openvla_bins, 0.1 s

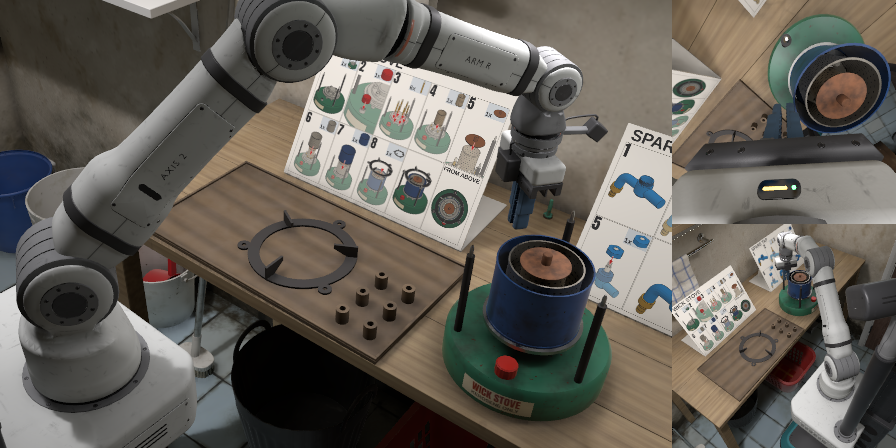R 270 -9 1146, -3 81 59, 25 58 -77, 6. Base. Camera 884, 4 -80 -60

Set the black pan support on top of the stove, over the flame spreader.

117 122 142 128 127 127 19 128 128 128
